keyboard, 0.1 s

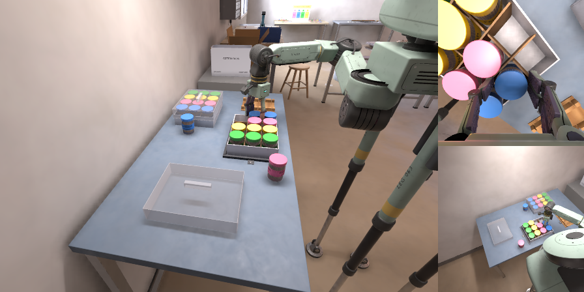R 154 431 839, 0 100 0, -57 0 82, 66. Base. Camera 506, -1 58 82, 100 1 0

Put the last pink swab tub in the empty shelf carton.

> r9
